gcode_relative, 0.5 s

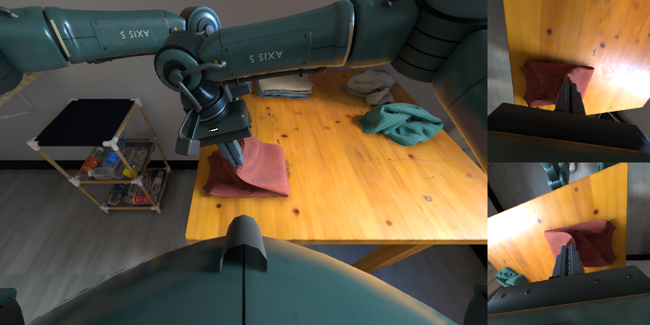R 383 15 884, 0 -31 -95, 4 95 -31, 3. L 515 13 884, -1 -31 -95, -3 -95 31, 3. Base. Head 0 50. Camera 106 0 1202, 64 0 -77, 0 -100 0

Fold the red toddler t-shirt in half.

T1 G91 G1 X-1.6 Y46.2 Z-49.8 A-3.7 B0.2 C0.3 S3.7
T2 G91 G1 X-1.0 Y44.4 Z-49.1 A-4.1 B0.4 C0.0 S3.5
